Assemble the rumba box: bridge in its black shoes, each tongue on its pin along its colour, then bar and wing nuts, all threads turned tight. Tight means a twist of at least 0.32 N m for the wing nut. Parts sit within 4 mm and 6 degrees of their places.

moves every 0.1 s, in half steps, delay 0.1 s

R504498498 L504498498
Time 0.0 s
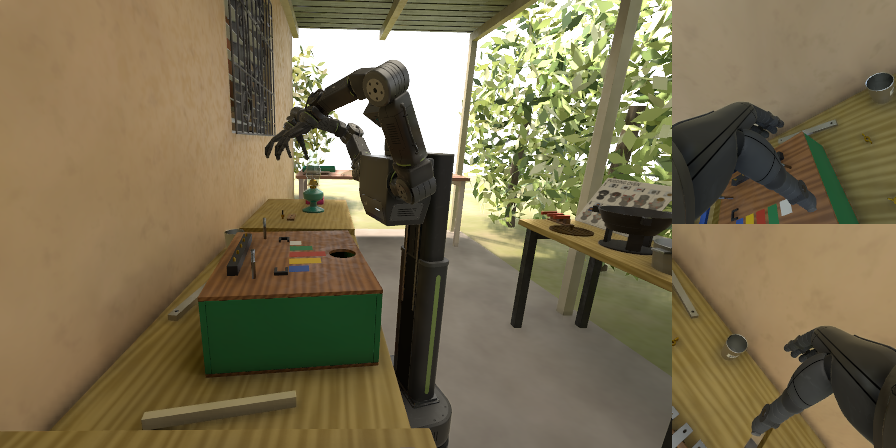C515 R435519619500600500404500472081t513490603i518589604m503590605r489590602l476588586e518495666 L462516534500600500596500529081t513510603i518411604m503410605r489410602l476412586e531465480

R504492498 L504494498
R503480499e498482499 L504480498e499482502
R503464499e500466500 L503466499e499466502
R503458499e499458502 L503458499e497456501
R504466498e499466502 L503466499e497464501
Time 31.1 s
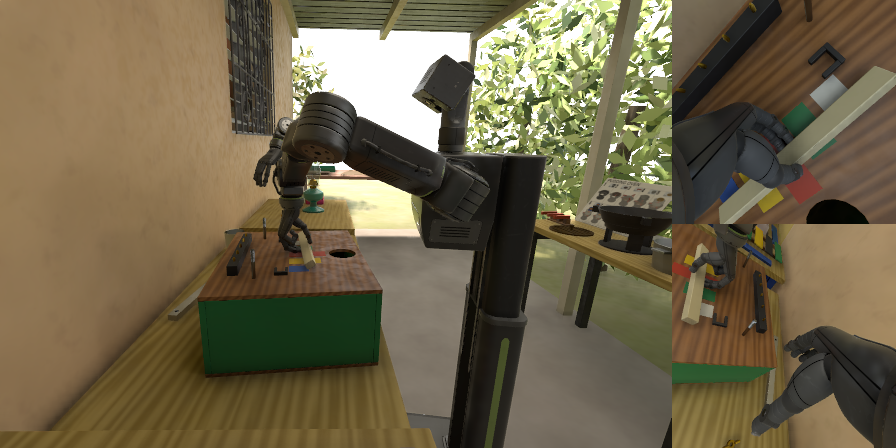C515 R445537533500600501453501412081t513490603i518589604m503590605r489590602l476588586e525498573 L476571466559580510579440509025t513481604i520442605m505445604r491464547l482465543e495496396

L488498497i500499500m500495501
L486498496
L489496496t500502500i500497500m500492501r500501501l500500501
L493488496t500502501m500492501r500502503
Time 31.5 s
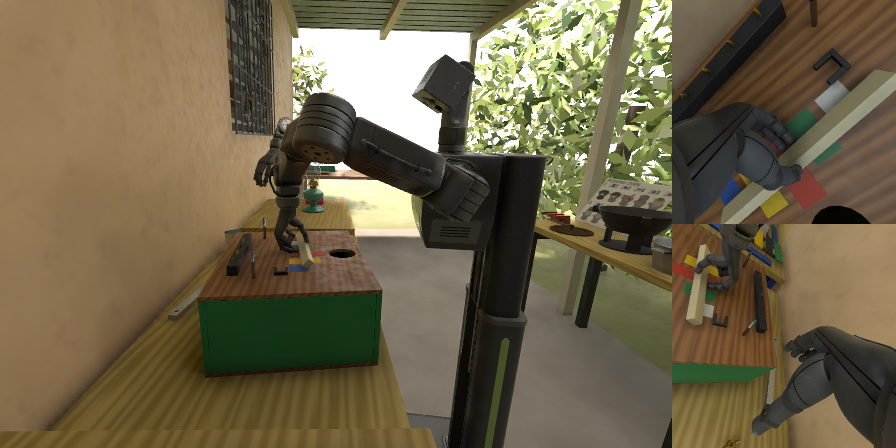C515 R444537533500600501453501412081t513490603i518589604m503590605r489590602l476588586e525498573 L474571466560580510579440509028t513482604i520441605m505442604r491465547l482465543e495497396

L498480499499500502500t500503501i500496500m500490501r500501505l500502504
L503476499498500511500t500504501i500495501m500490501l501503504
L509480501496500523500t500503500i500496500m500497500r500500502l501501504
L513484501494500534500m500502500r500500502
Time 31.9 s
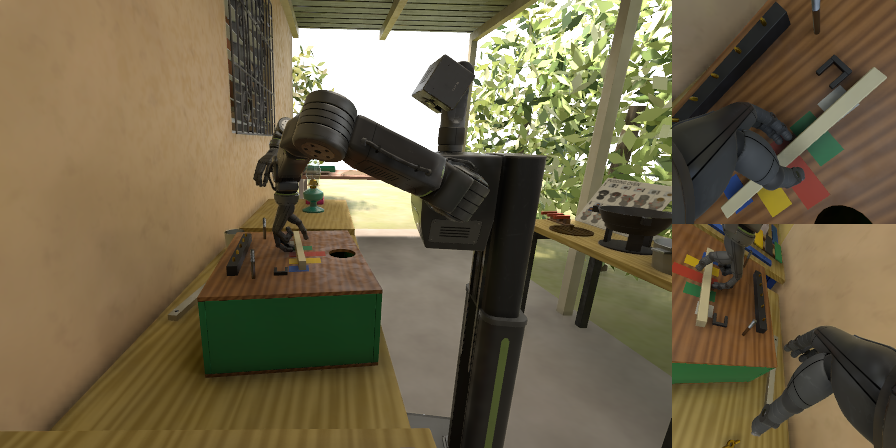C515 R444537533500600501453501412081t513490603i518589604m503590605r489590602l476588586e525498573 L473569466557581510581442509040t513486605i520436606m505431606r491466552l482467547e495496396

L518488501493500540500l500499502
L518490501492500544500r500500502l500500501
L518494501491500546500r500500502l500500501e521450527
L518494501491500546500l500500501
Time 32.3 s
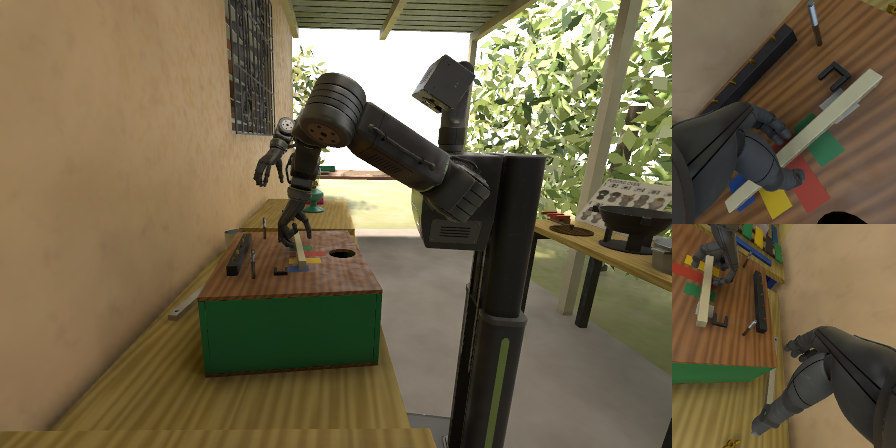C515 R445537533500600501453501412081t513490603i518589604m503590605r489590602l476588586e525498573 L475567466534594506593465511040t513487604i520435605m505434606r491466554l482467549e499487398

L518494501491500546500
L519494504493500543500
L517494503494500541500
L513496501495500532500
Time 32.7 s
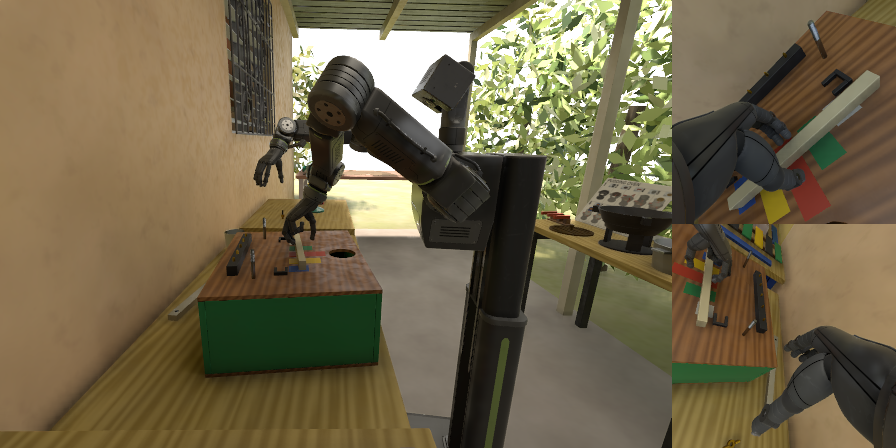C515 R445537533500600501453501412081t513490603i518589604m503590605r489590602l476588586e525498573 L477567466513599502598487512040t513487604i520435605m505434606r491466555l482467550e502482402

L510498499497500524500
hold
hold
L503498499
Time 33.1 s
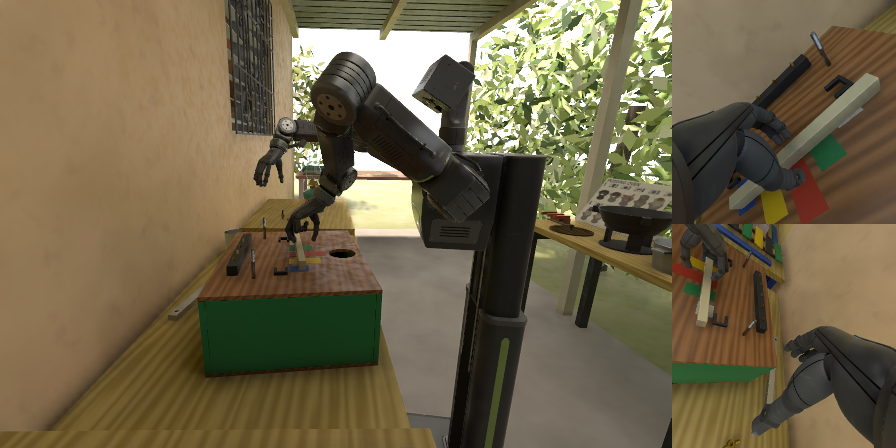C515 R444537533500600501453501412081t513490603i518589604m503590605r489590602l476588586e524498573 L477566467500600500599500513040t513487604i520435605m505434606r491466555l482467550e503479407

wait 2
L495500497500496500500
L489504496500492500500
L482514494498490499500
L481522496498490499500e488512516
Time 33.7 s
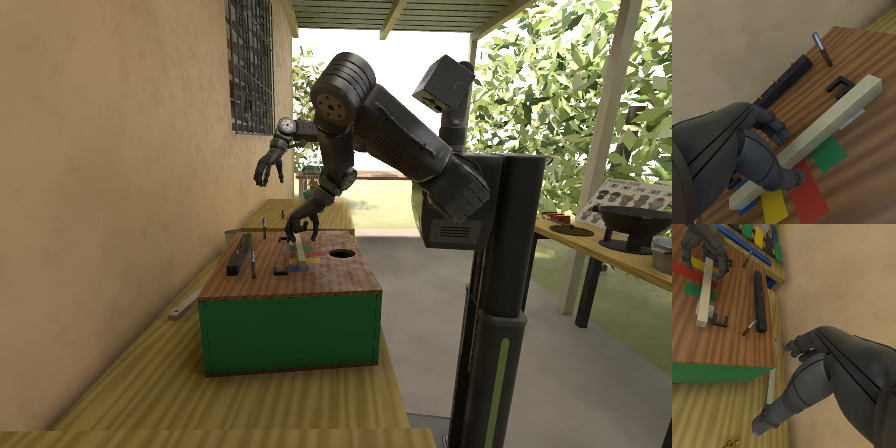C515 R445537533500600501453500412081t513490603i518589604m503590605r489590602l476588586e525498573 L476567466500600500599500515040t513487604i520435605m505434606r491466555l482467550e502480408

L486528496e487514518
L493530496
L499520497
hold
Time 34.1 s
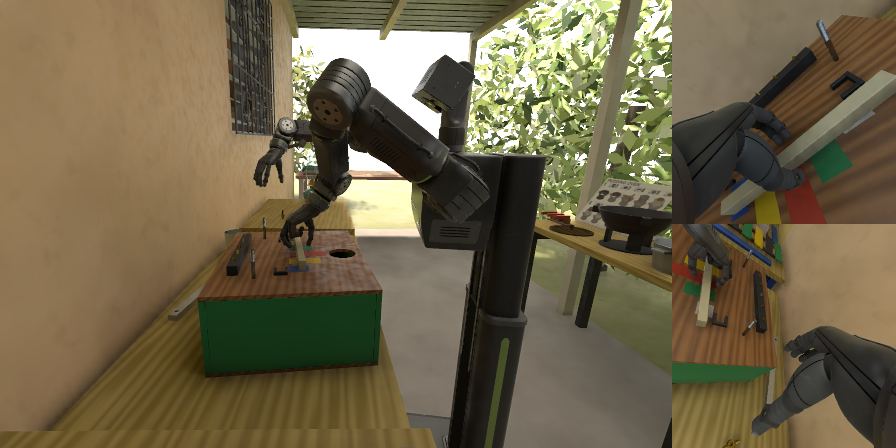C515 R444537533500600501453501412081t513490603i518589604m503590605r489590602l476588586e525498573 L474571466501600499598500519040t513487604i520435605m505434606r491466555l482467550e500482410

hold
Lt500497500i500502500m500503500
L503500499t500495500i500505500m500505500
Lm500505500
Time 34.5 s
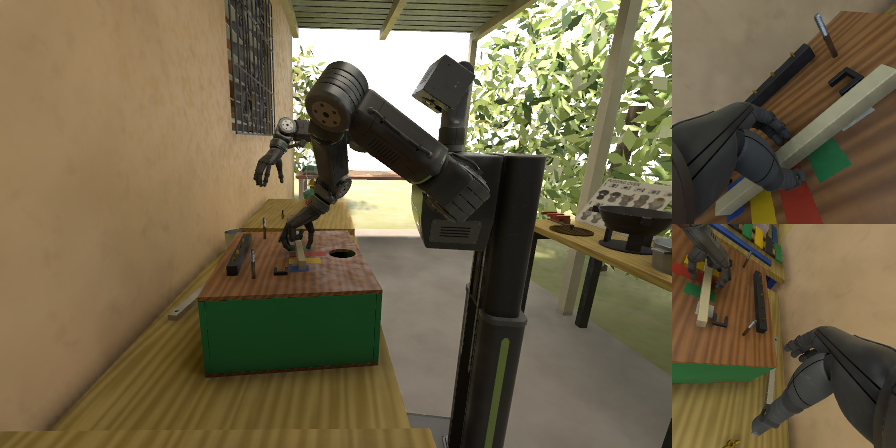C515 R444537533500600501453501412081t513490603i518589604m503590605r489590602l476588586e525498573 L474572466500600499598500519037t513486604i520436605m505436606r491466555l482467550e500482410

Lt500496500i500504500m500506500
Lt500496500i500504500m500506500
Li500504500m500506500
Lt500496500i500504500m500506500
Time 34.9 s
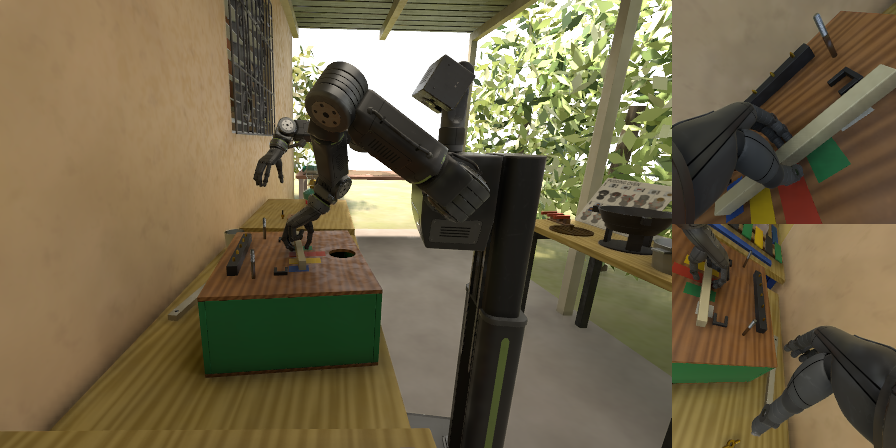C515 R444537533500600501453501412081t513490603i518589604m503590605r489590602l476588586e525498573 L474572466500600499598500519027t513481604i520441605m505442606r491466555l482467550e500482410

Lt500496500i500504500m500506500
Lt500496500i500504500m500506499
Lt500496500i500504500m500506499
Lt500501500i500504500m500501499
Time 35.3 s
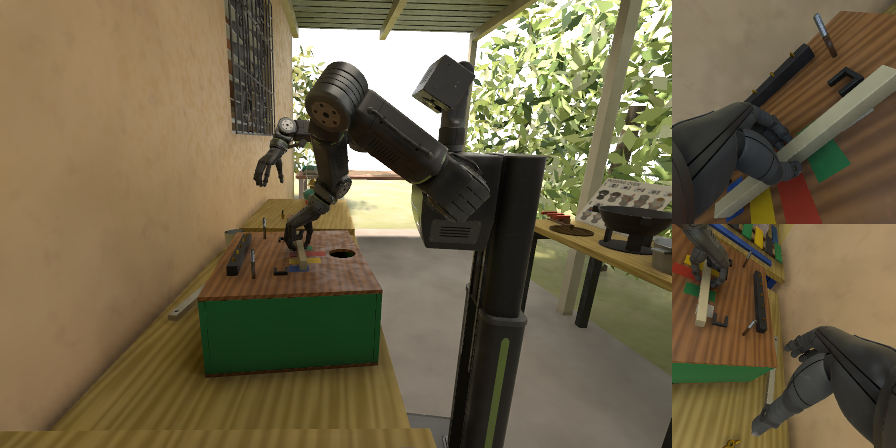C515 R444537533500600501453501412081t513490603i518589604m503590605r489590602l476588586e525498573 L474572466500600499598500518017t513477604i520446605m505449606r491466555l482467550e500482410

Li500504500
Li500505500
Li500505500
Lt500492498i500502499m500502499
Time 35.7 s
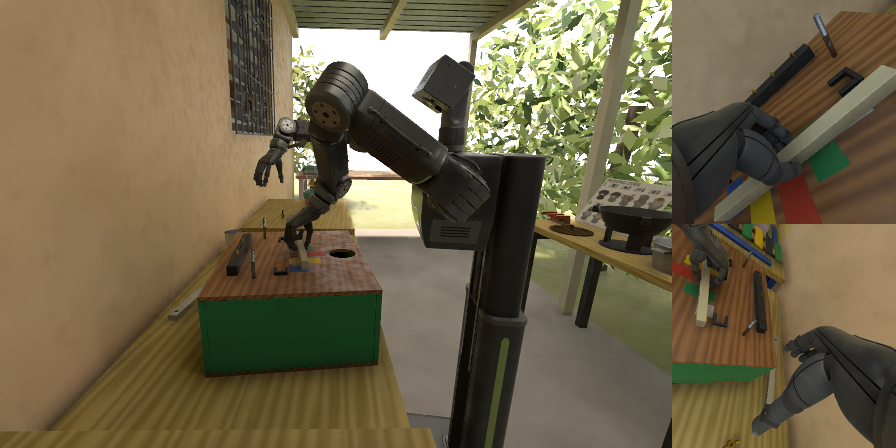C515 R444537533500600501453501412081t513490603i518589604m503590605r489590602l476588586e525498573 L474572466500600499598500518016t513479605i520450605m505450605r491466555l482467550e500482410

Lt501482496i499504498m500506498r500500498l501500499
Lt502475492i498508496m499510496l501500498
Lt503476491i498511495m499511495r500500498
Li497513495m499513494r500500498l501500498
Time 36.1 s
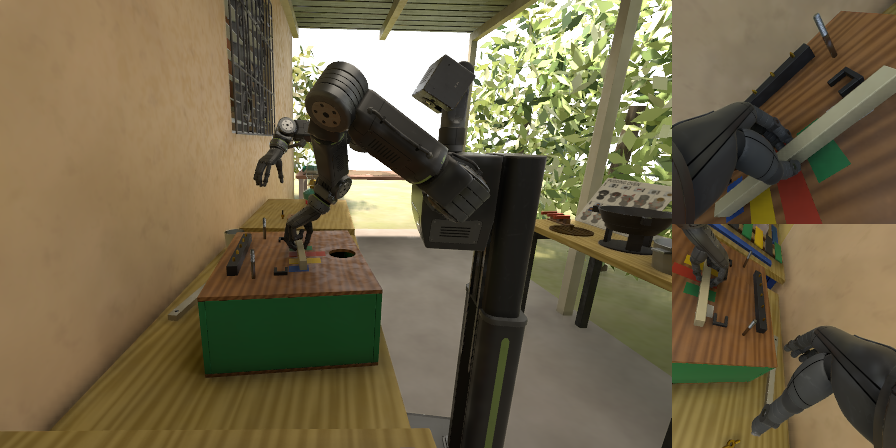C515 R444537533500600501453500412081t513490603i518589604m503590605r489590602l476588586e525498573 L474572466500600499598500518013t513475604i520450605m505450605r491466553l482467548e500482410

Lr500500498l500500498
Lr500500498
L501490498r500500498l500500498
L501480498
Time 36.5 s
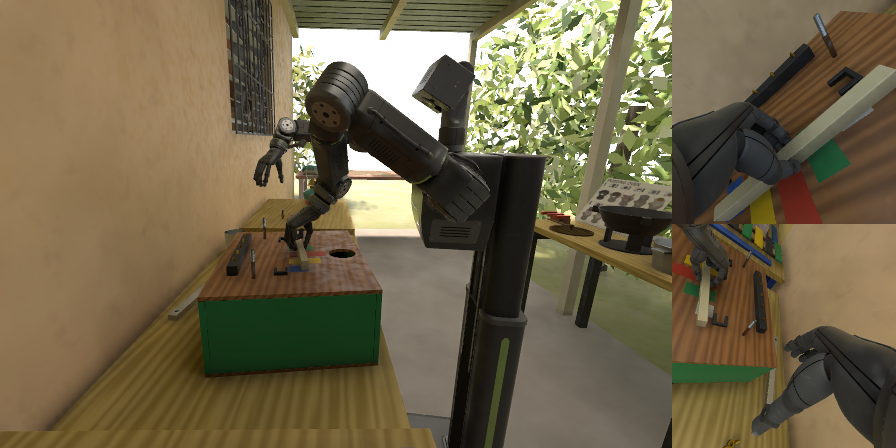C515 R444537533500600501453501412081t513490603i518589604m503590605r489590602l476588586e525498573 L474572466500600499598500518012t513475604i519450605m504451605r491466551l482467546e500482410

L501466498t502477491i499513495m500511495r500500498l500499498
L504458498
L504458498
L504464498t501477491r500499498l500499499
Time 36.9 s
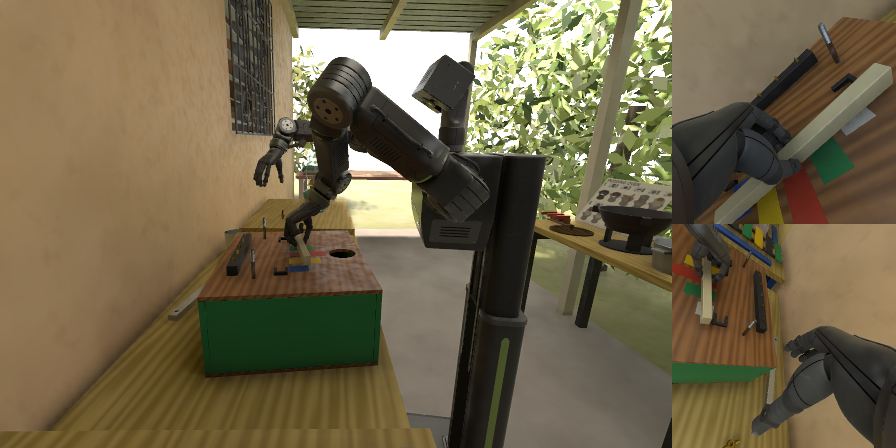C515 R444537533500600501453501412081t513490603i518589604m503590605r489590602l476588586e525498573 L474567466500600499598500518012t513475604i520450605m505451605r492466549l482466544e502479408

L501476498
hold
hold
hold
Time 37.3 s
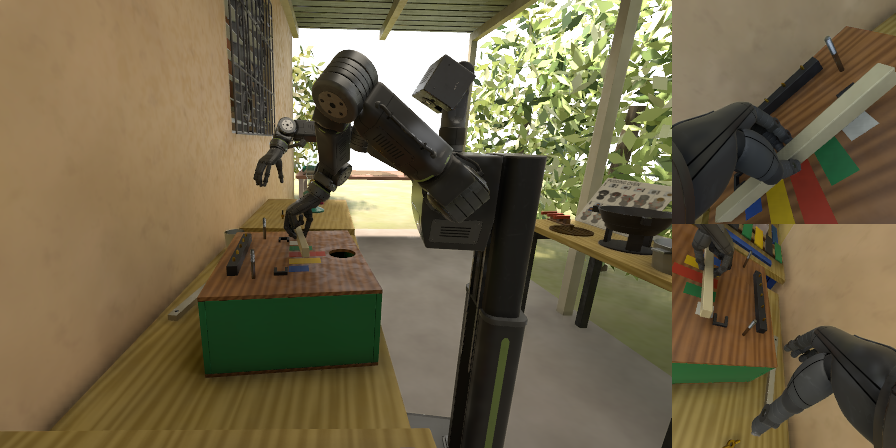C515 R444537533500600501453501412081t513490603i518589604m503590605r489590602l476588586e524498573 L474563466500600499598500519012t513475604i520451605m505451605r492465547l482465543e503478407

hold
L497494494500502504500
L490490489499504509500
L474480480497508517500
L462474473496510523500e514488485
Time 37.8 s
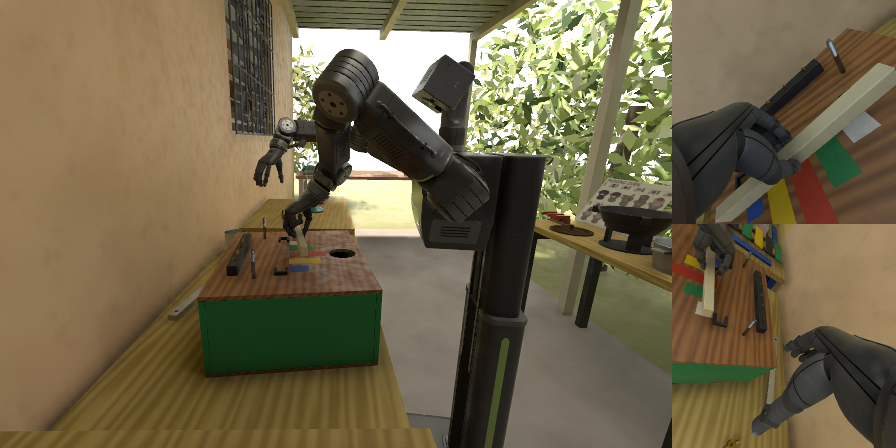C515 R444537533500600501453500412081t513490603i518589604m503590605r489590602l476588586e525498573 L473563465498600499598502517012t513475604i520451605m505451605r492465547l482465543e504478406

L456482469494510526500
L459498471494510526500
L473518479496508519500
L487528487
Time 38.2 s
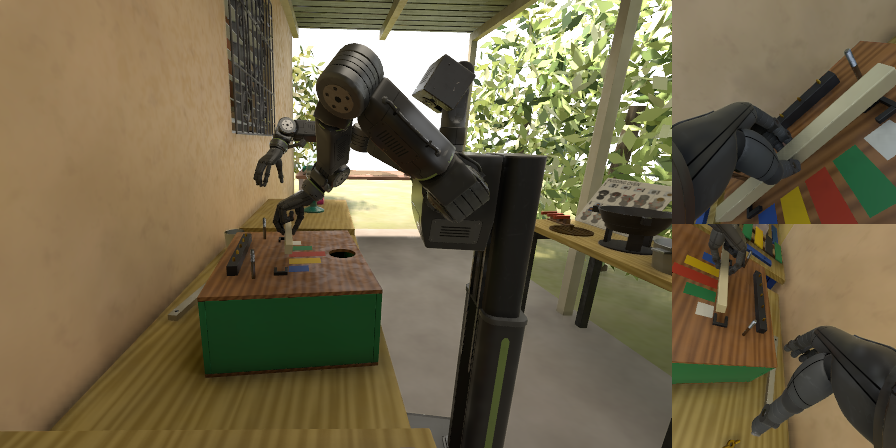C515 R445537533500600501453501412081t513490603i518589604m503590605r489590602l476588586e525498573 L465560461484599496598516511012t513475604i520451605m505451605r492465547l482465543e505477404

L496524495
L499514497499500502500
hold
hold
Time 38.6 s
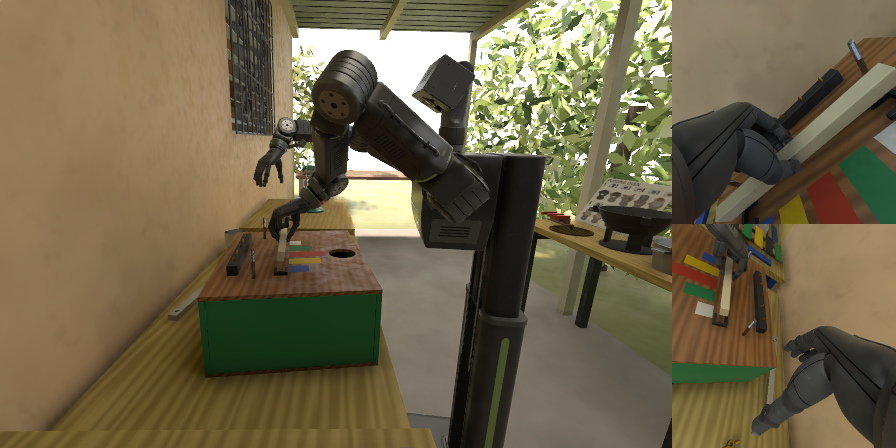C515 R444537533500600501453501412081t513490603i518589604m503590605r489590602l476588586e525498573 L464564460481598496598519510012t513475604i520451605m505451605r492465547l482465543e503479404

hold
L503498499
L503502499502500501500
L503510499503500502500t501477492m500512494r500499499
L500516500505500503500
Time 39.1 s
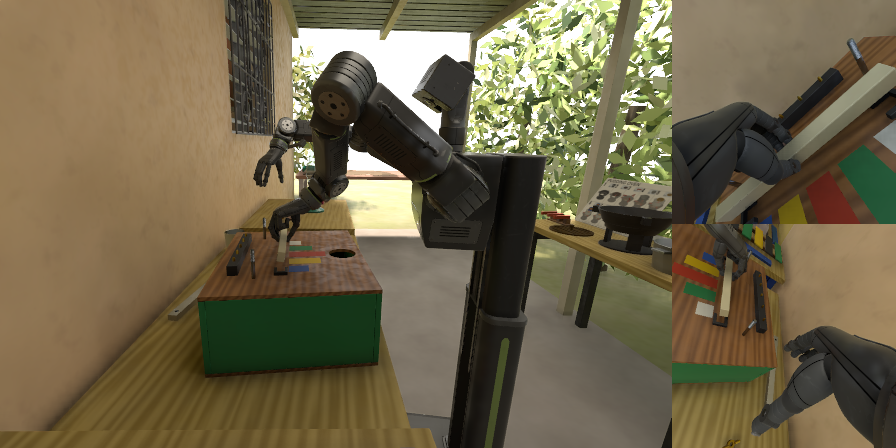C515 R444537533500600501453501412081t513490603i518589604m503590605r489590602l476588586e525498573 L464565460481598496598520510012t513475604i520451605m505451605r492465547l482465543e503480404

L500520500505500503500
L500522500
L501522498
L501518498
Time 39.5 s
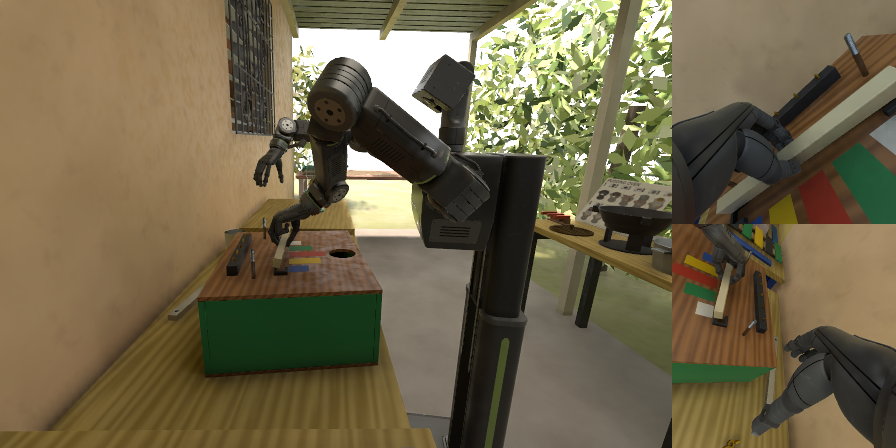C515 R444537533500600501453501412081t513490603i518589604m503590605r489590602l476588586e525498573 L463568460480598498597520510012t512476605i520452605m506451605r492464547l482465543e501482404

L502510497499500502500
L503506495497500501500
L504502493496500500500
L504504493e502496508
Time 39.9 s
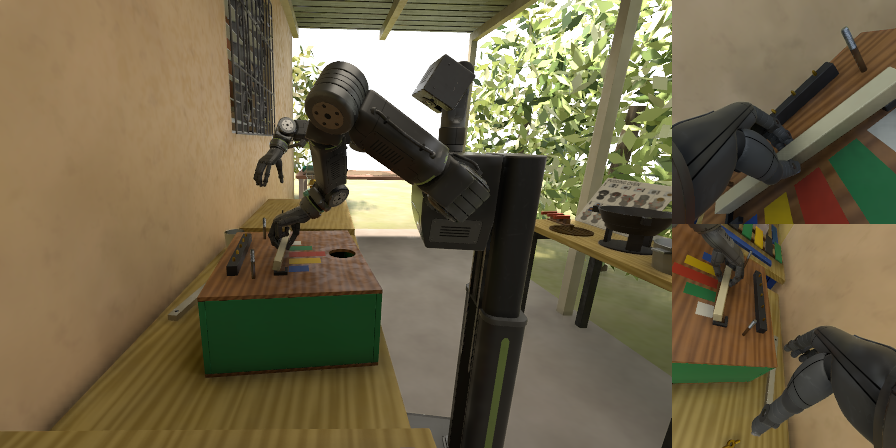C515 R445537533500600501453500412081t513490603i518589604m503590605r489590602l476588586e525498573 L463570460479598498597521510012t512476605i520452605m506451605r492464547l482465543e500483405

L506504494497500498500e502498508
L506504497
L508506498498500496500t503476491i498511495
L505508499500500493500
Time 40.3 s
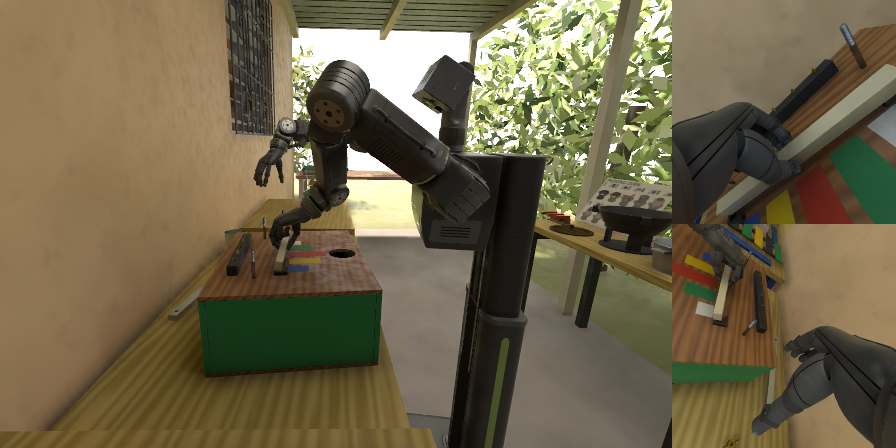C515 R445537533500600500453500412081t513490603i518589604m503590605r489590602l476588586e524498573 L464570460480598496597520510012t512476604i520451605m506451605r492464547l482465543e500482406

L501510498501500487500
L497512498502500480500
L494514499503500476500
L494514499503500479500e491520481
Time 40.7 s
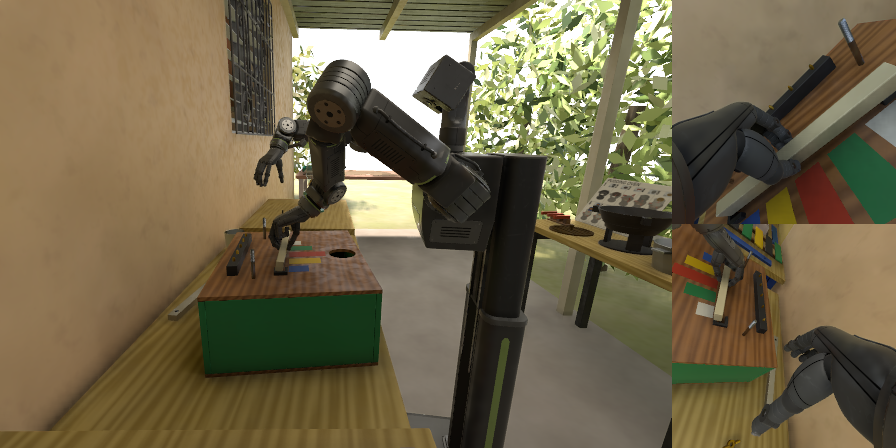C515 R445537533500600501453500412081t513490603i518589604m503590605r489590602l476588586e524498573 L464570460488599496599512510012t512475604i520451605m506451605r492464547l482465543e501483404

hold
hold
hold
L501512498
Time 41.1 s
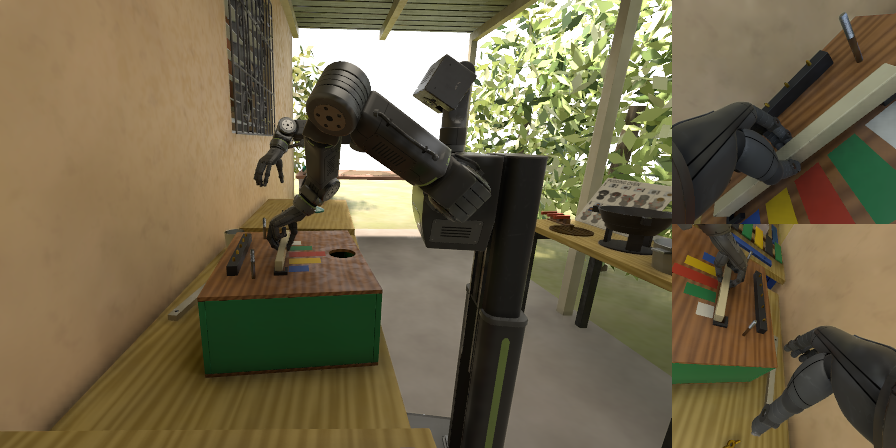C515 R445537532500600501453501412081t513490603i518589604m503590605r489590602l476588586e524498573 L463571460494600498599506510012t512476604i520452605m506451604r492464547l482465543e500484402

hold
L501510498
L503500499499498509500t504476491i498510496
L505490499499496518500
L507478500496494526500
L507472500497492528500m498512493
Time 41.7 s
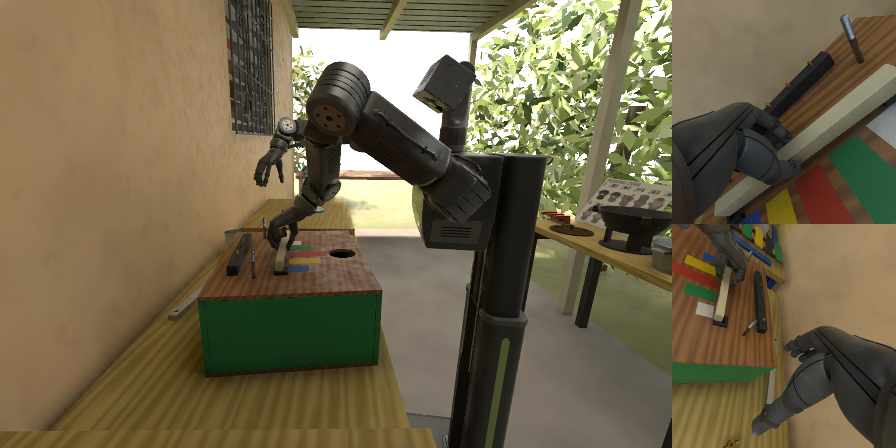C515 R444537533500600501453501412081t513490603i518589604m503590605r489590602l476588586e524498573 L463570460489599497599511511012t513476604i520451605m506451605r492464547l482465543e500484404

L509474501
L507484500
hold
hold
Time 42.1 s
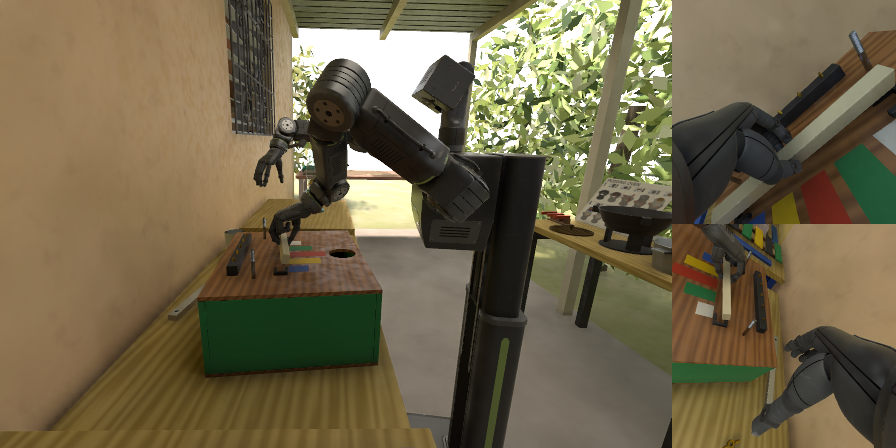C515 R445537533500600501453500412081t513490603i518589604m503590605r489590602l476588586e525498573 L464566460479598495597522514012t514476605i520451605m504452604r492464547l482465543e501482406

hold
hold
L501502498503504499500
L499506497505508499500
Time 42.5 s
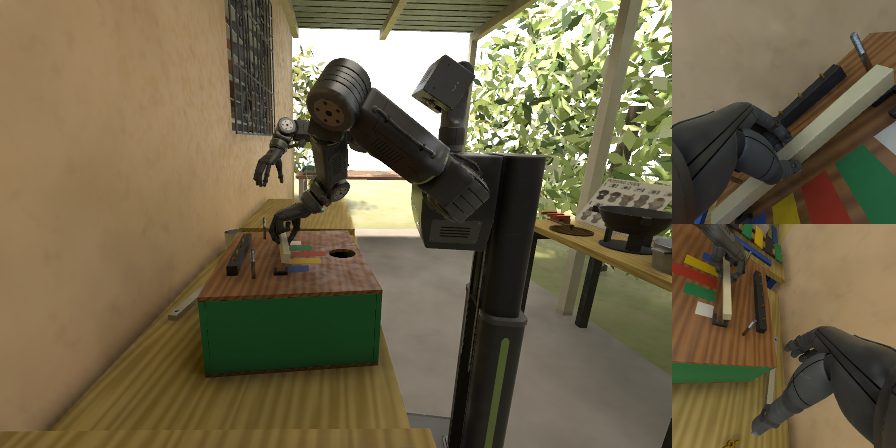C515 R444537533500600501453501412081t513490603i518589604m503590605r489590602l476588586e524498573 L464566460479598495597522514012t514476605i520451605m504452604r492464547l482465543e501482406

L497510498508512498500
L495514497510514499500
L497516498508510498500
L499516497t502476491m500511495
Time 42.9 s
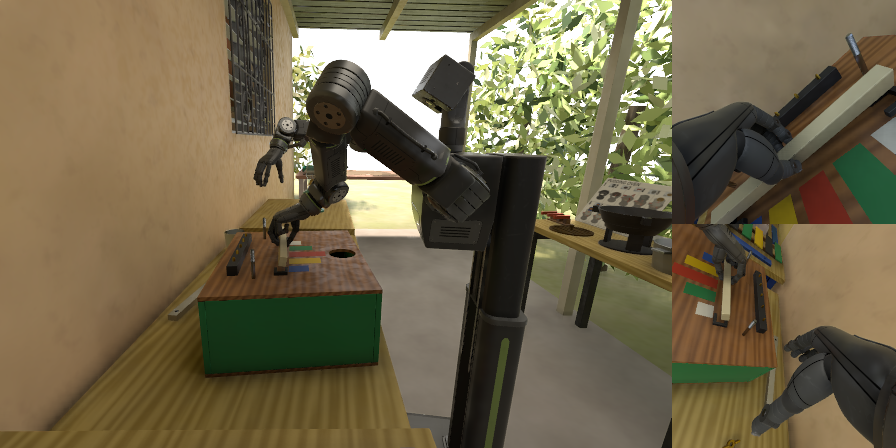C515 R445537533500600501453500412081t513490603i518589604m503590605r489590602l476588586e525498573 L463568460479598500597520510012t514476605i520451605m504452604r492464547l482465543e500484402

L502512497
L503508495498500499500
L503504495496500500500
L503502495e501494510
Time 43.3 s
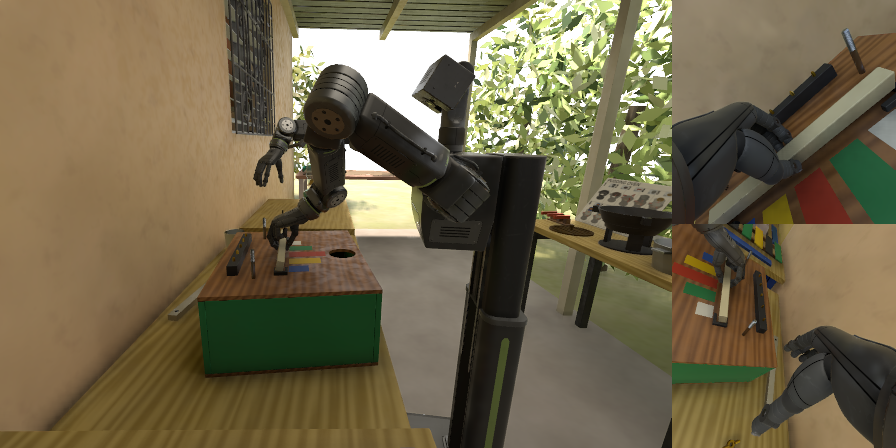C515 R444537533500600501453501412081t513490603i518589604m503590605r489590602l476588586e525498573 L463570460480598502598519508012t513476605i520451605m505452604r492464547l482465543e500485401

L505500496496500500500e501494510
L506502497
L508502498498500496500
L507504500
